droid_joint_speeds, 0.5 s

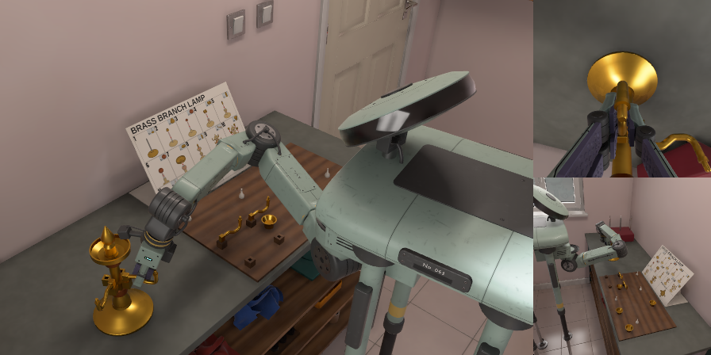R joints 26 107 -74 122 -89 87 73, 604 284 957, 34 17 -92, -45 89 0, 9. Torso joints 615. Base. Camera -133 840 1903, 45 -67 -59, -82 -57 2

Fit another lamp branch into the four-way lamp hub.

[0.00, 0.00, 0.00, 0.01, -0.01, 0.00, 0.00, 0.77, 0.000, 0.000, 0.000, 0.000]
